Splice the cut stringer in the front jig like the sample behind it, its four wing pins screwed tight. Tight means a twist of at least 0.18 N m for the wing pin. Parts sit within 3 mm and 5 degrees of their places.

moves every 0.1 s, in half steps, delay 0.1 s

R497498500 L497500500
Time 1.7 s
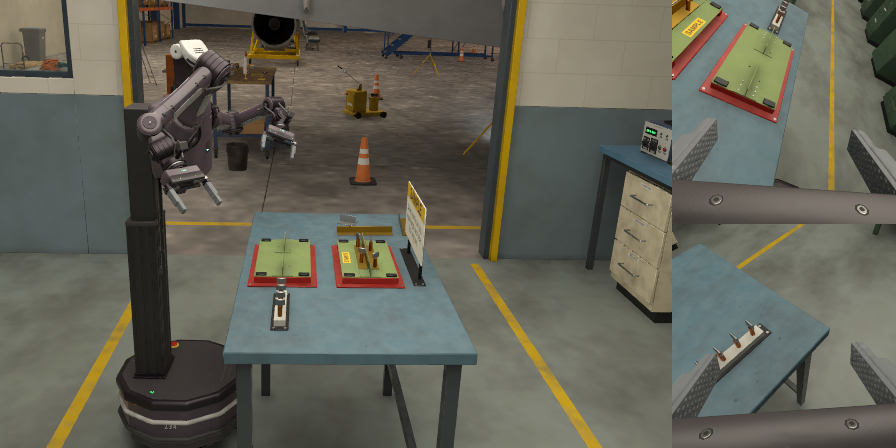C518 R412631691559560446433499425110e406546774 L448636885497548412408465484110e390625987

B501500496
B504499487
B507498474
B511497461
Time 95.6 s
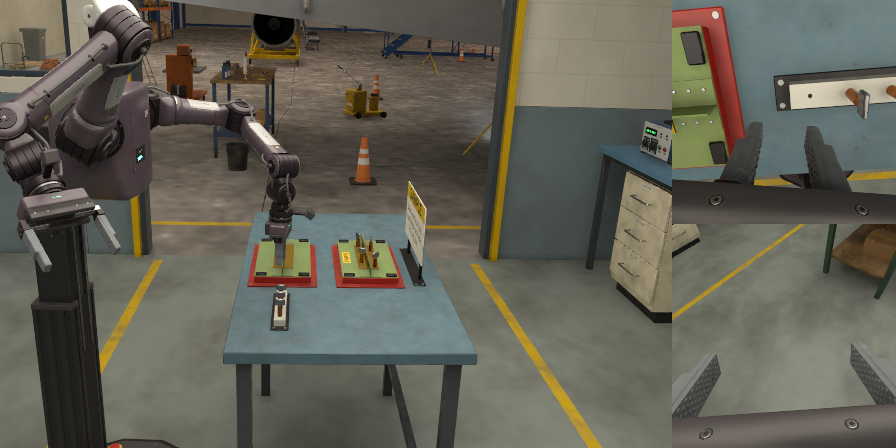C518 R397599510558560444431499427110e393513593 L464681715500600500490500401035e427582771

L505524426498482499500
L503518450498490499500
L499520474498496499500
L499524494
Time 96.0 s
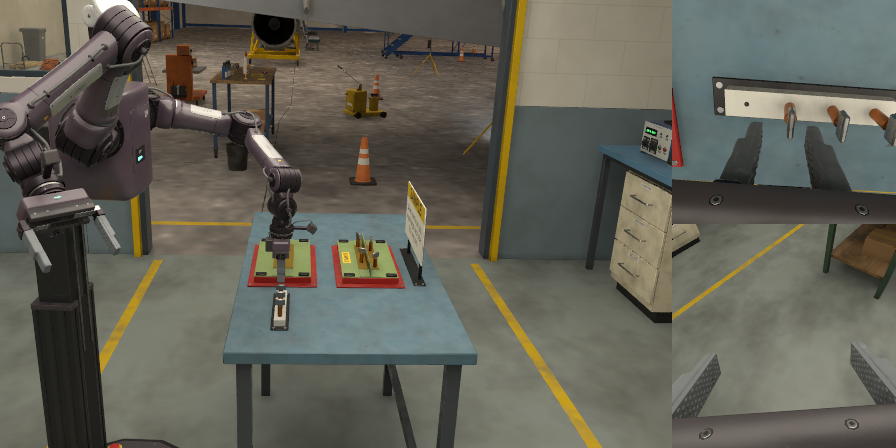C518 R397599509558560444431499427110e393513593 L466687697500600500503500400035e432588756

L498524503500500500500
L498518503
L499510502
hold
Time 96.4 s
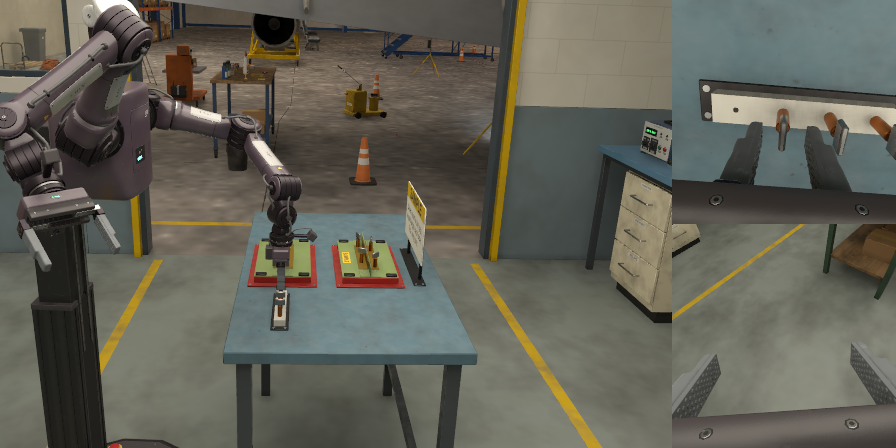C518 R397599510558560444431499427110e393513593 L466692697500600500504500400035e432591754

hold
hold
hold
hold
hold
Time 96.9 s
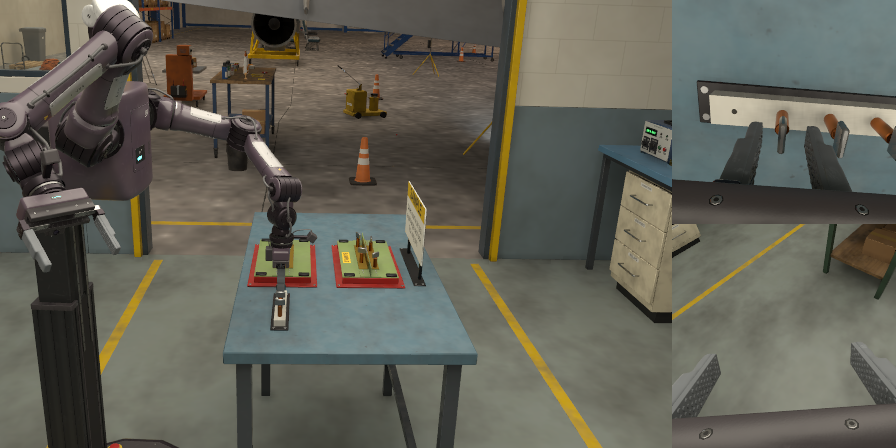C518 R397599510558560444431499427110e393513593 L466692696500600500504500400035e432591754

L498500503
hold
hold
L498498503
hold
L498498503500500500465
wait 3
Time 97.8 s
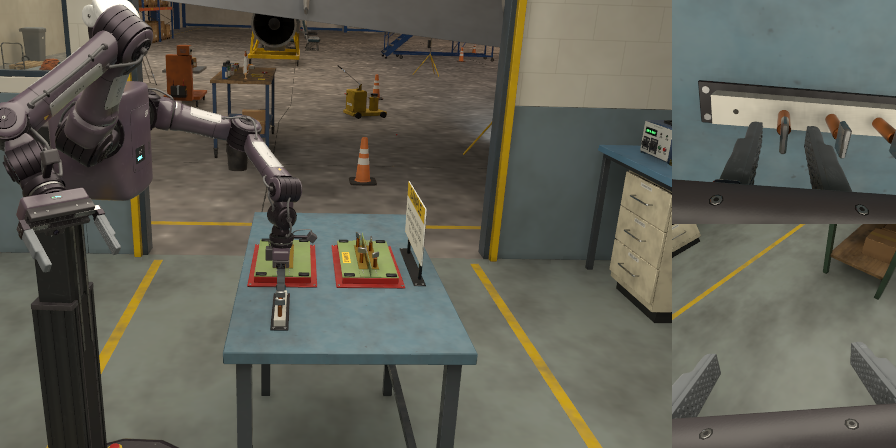C518 R397599510558560444431499427110e393513593 L466693697500600500504500400030e432591754

hold
hold
L499496502
L498476503
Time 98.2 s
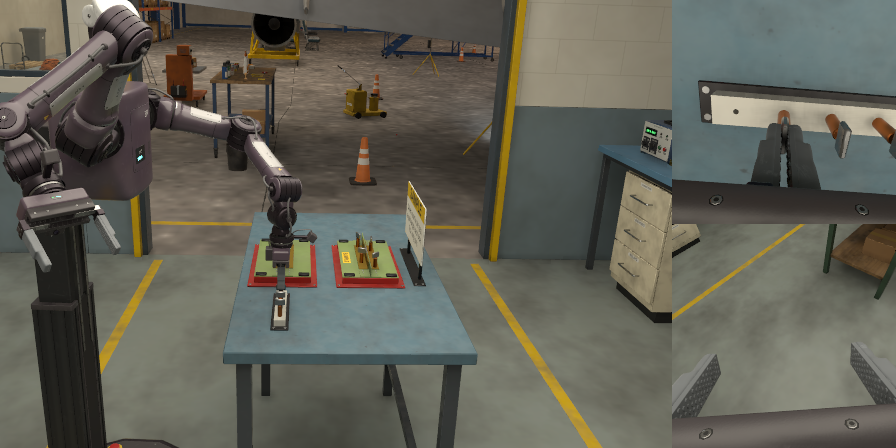C518 R397599510558560444431499427110e393513593 L466692697500600500504500400005e432591754

L498456506500496500500
L498456519498484499500
L496466532500472500500
L499472542500466500500
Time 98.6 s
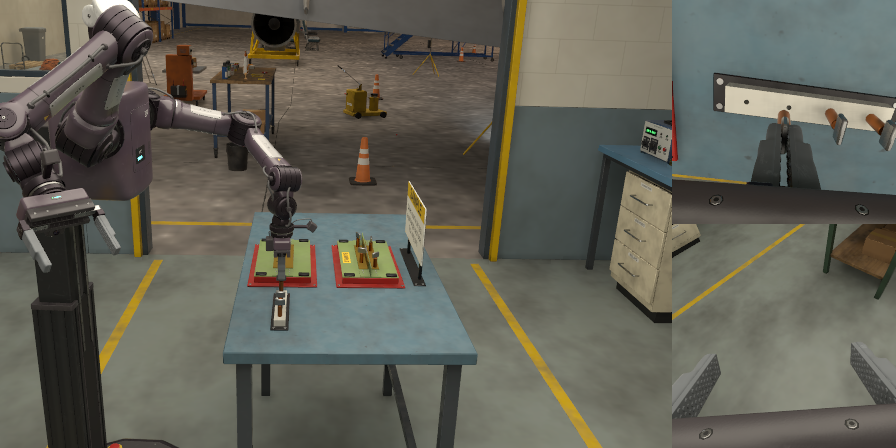C518 R397599509558560444431499427110e393513593 L466685699500600500512500401005e431588758

L501476546500464500500
L500480547500464500500
L498482546500464500500
L498482546500464500500e487492530
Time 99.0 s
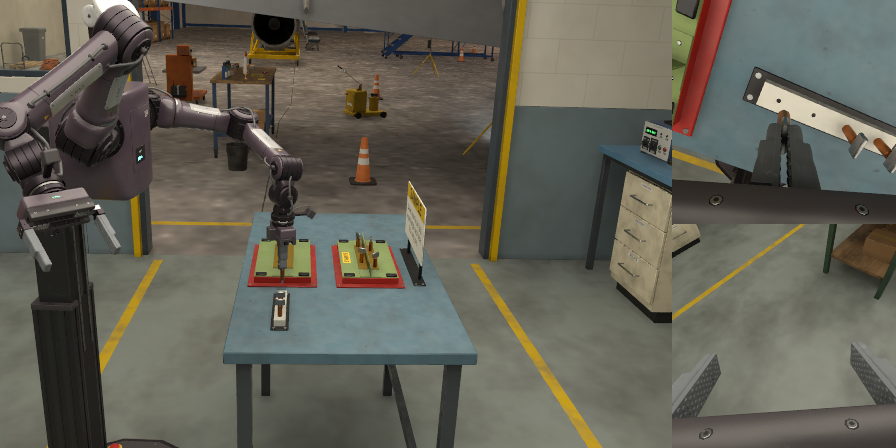C518 R397599510558560444431499427110e393513593 L466680709500600500539500408005e428586767

L498484549500464500500e487488530
L498486549500464500500e488480529
L498488549500464500500e488480526
L500488547500466500500e484488528
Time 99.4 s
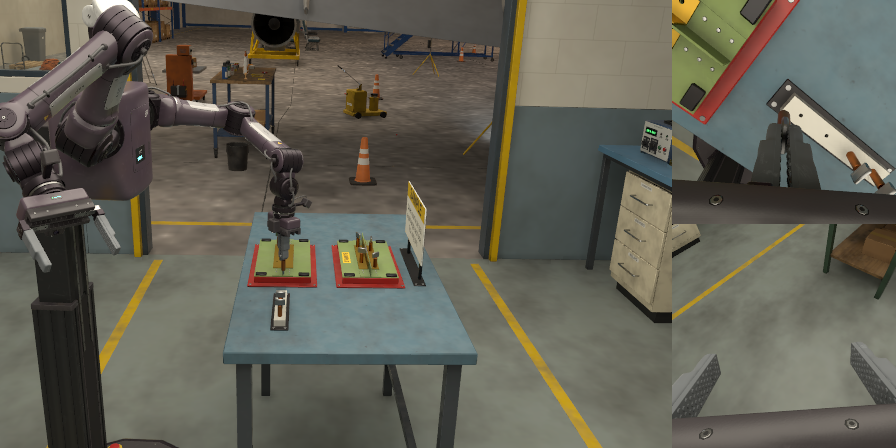C518 R397599510558560444431499427110e393513593 L466677719500600500563500422005e425583774

L498490549500466500500e484492528
L498490549500464500500
L498488549500464500500
L498490549499464502500
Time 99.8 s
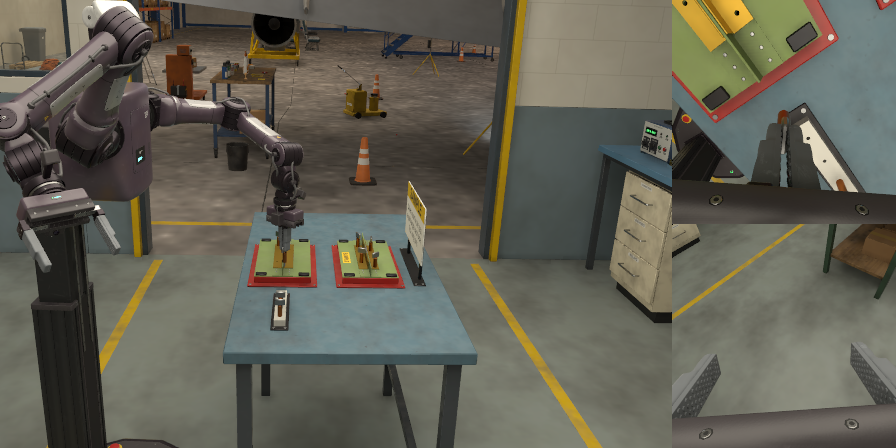C518 R397599510558560444431499427110e393514593 L466674730500600500582500443005e421581781

L497492550500464500500
L500492550500464500500
L498492549500464500500
L498492549500466500500
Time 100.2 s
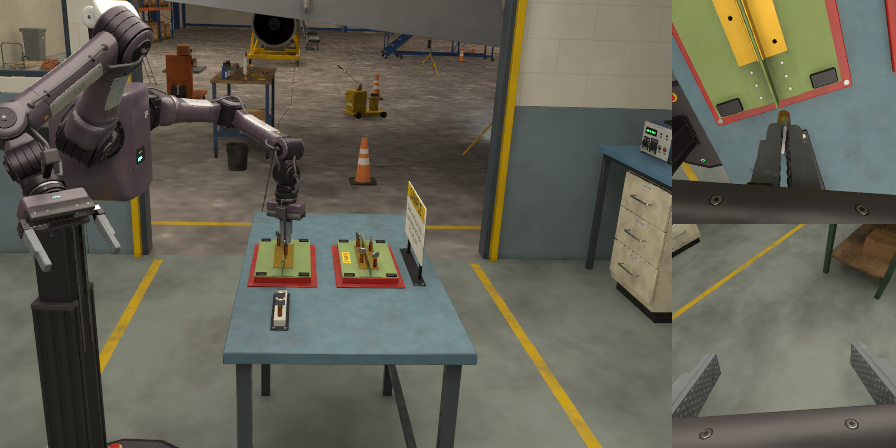C518 R397599510558560444431499427110e393514593 L466673742500600500596500471005e414581789

L498494549500466500500
L500494550500464500500
L500494550500464500500
L498496549500464500500
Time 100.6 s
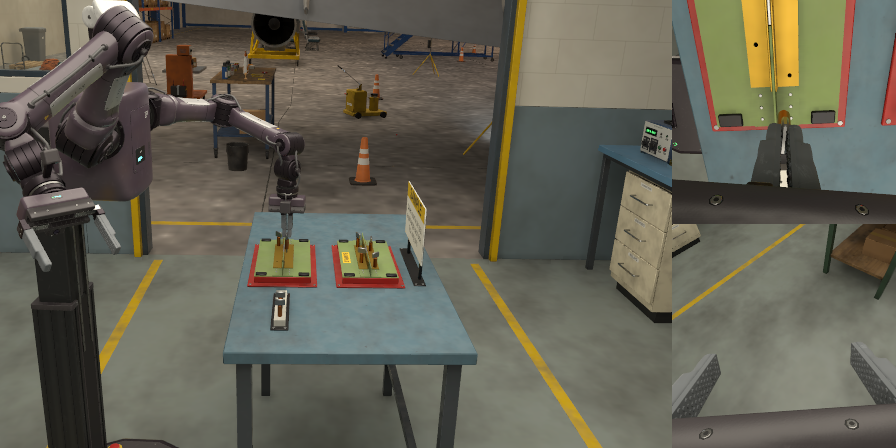C518 R397599510558560444431499427110e393514593 L467671751500600499600500495005e410580793

L498496549500464500500
L498496549500464500500
L498498549500464500500
L498500549500464500500
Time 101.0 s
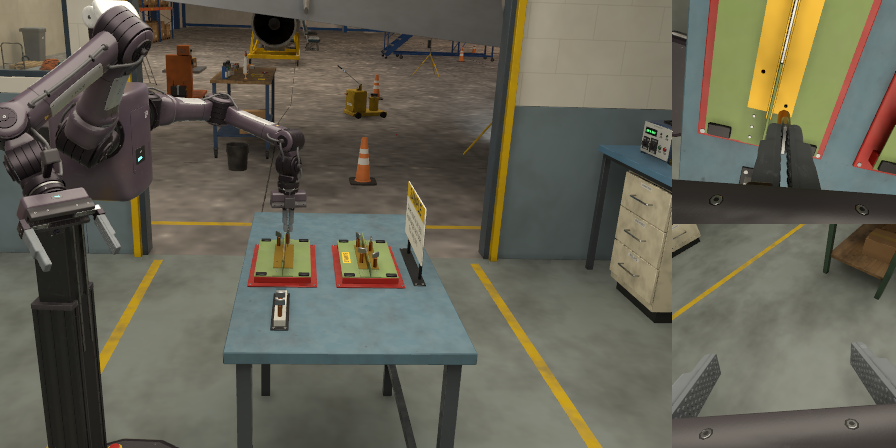C518 R397599510558560444431499427110e393514593 L467671764500600499596500526005e405580797

L498500549500464500500
L498500549500466500500e490496507
L498502549500466500500e494494505
L500504547501464498500
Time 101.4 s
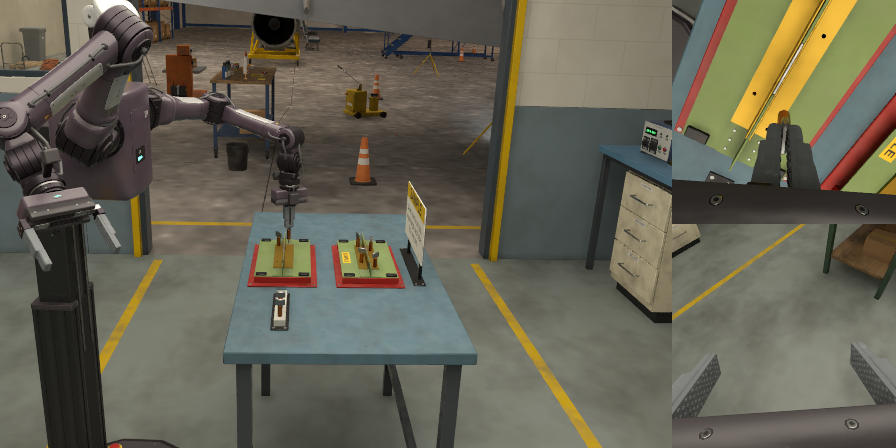C518 R397599510558560444431499427110e393513593 L467671773500600499587500549005e402580799

L500504547501464498500
L500506547500464500500
L500510547500464500500
L498514546500464500500
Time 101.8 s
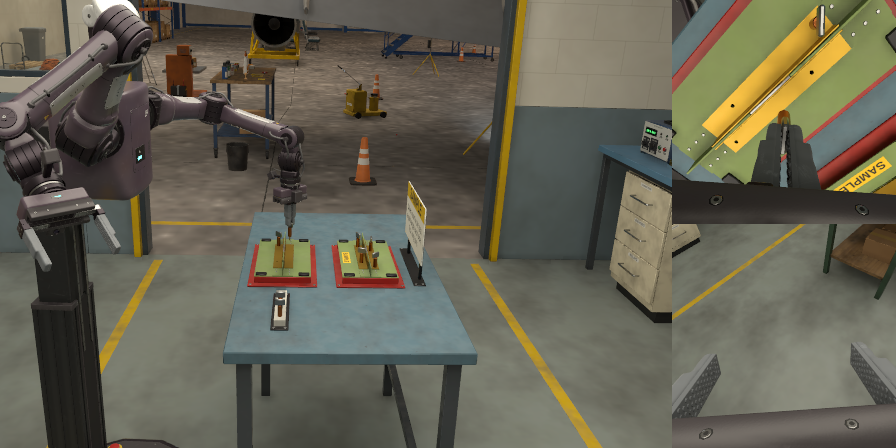C518 R397599510558560444431499427110e393513593 L467673784500600500570500571005e399580801

L498518543500464500500
L498522536500466500500
L498526529500470500500
L498528519501480498500
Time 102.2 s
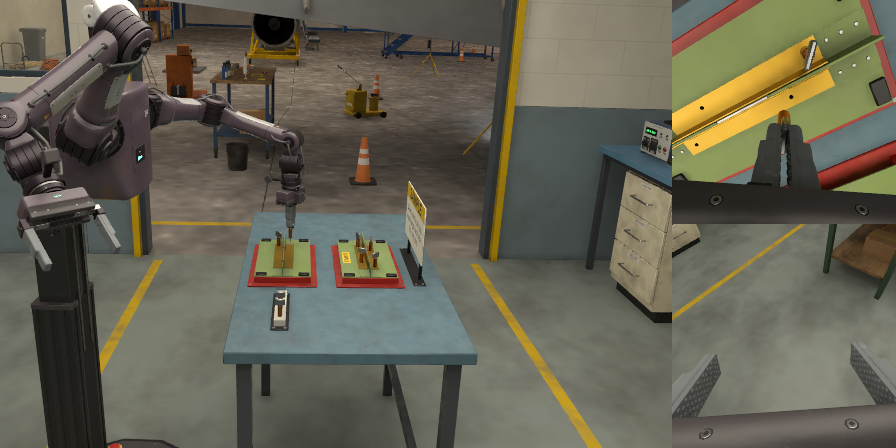C518 R397599510558560444431499427110e393513593 L467678793500600499549501587005e398582801

L499526512501490498500
L496516505
L498508499
hold
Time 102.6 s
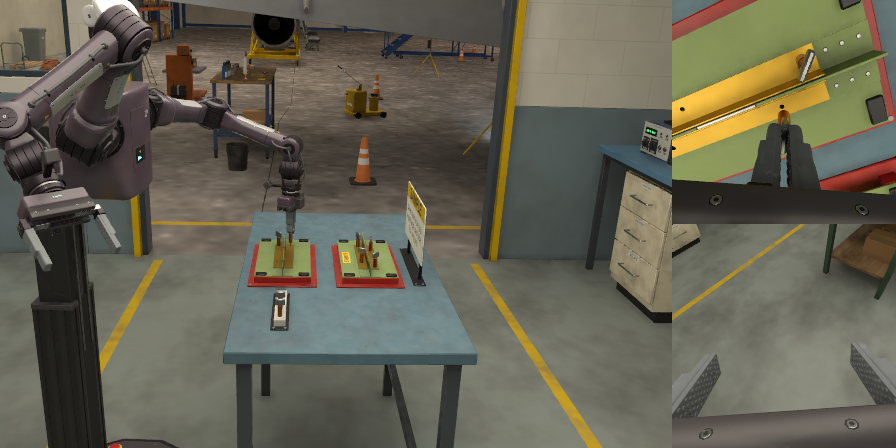C518 R397599510558560444431499427110e393513593 L467683795501600500542500591005e399584800

hold
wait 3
L497498498
hold
hold
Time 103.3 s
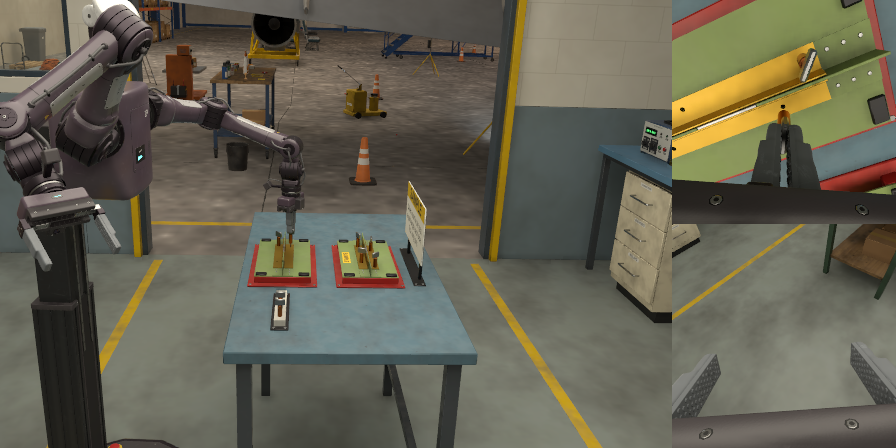C518 R397599510558560444431499427110e393513593 L467683795501600500542500591005e399584800

hold
L498504499499500502500
L498510499
L497514498
L497514500
